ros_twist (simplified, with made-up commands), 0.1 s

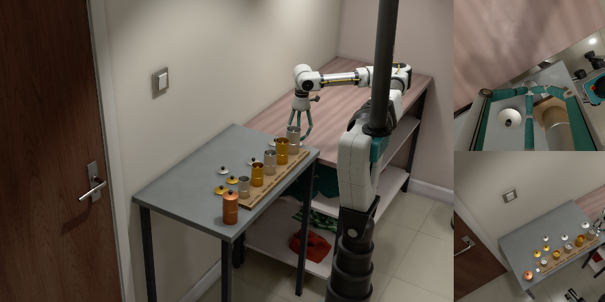R 430 -481 36, 0 0 -100, -46 89 0, 6, tips 0 -9 198, 8 5 199, -8 5 199. Base. Camera -365 1523 1223, 43 -75 -51, -87 -50 0

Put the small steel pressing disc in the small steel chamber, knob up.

twist: {linear: {x: -0.002, y: 0.002, z: 0.206}, angular: {x: 0.00, y: 0.00, z: 0.00}}
gripper: {position: 0.000}
thumb: {thumb_x: 0.000, thumb_y: 0.000, thumb_z: 0.000}
index: {index_x: 0.000, index_y: 0.000, index_z: 0.000}
middle: {middle_x: 0.000, middle_y: 0.000, middle_z: 0.000}
cmd_vel: {linear: {x: 0.000, y: 0.000}, angular: {z: 0.00}}
